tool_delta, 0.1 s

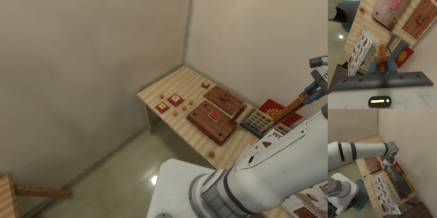R 562 383 336, 0 100 0, 19 0 98, 26. Base. Camera 819, 0 81 59, 100 0 0

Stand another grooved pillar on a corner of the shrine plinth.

R560517486500500482475 B500500500
